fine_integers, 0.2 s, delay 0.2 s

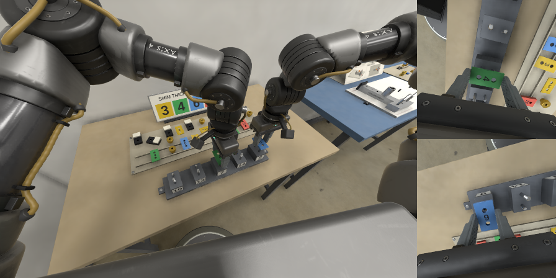R 412 -262 956, 0 0 -100, -21 98 0, 33. L 376 -97 957, 0 0 -100, 98 21 1, 59. Base. Head -10 50. Camera 126 -13 1364, 63 -11 -77, -17 -99 0
41222,-26233,95637,3366,-31221,39,3302,37646,-9667,95679,19719,24441,99,5946,0,0,0,-1733,8812

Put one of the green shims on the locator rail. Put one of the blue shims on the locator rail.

41294,-26269,95445,3370,-31225,49,20,37709,-9586,95475,19743,24419,101,4952,2,-2,5,-1754,8810
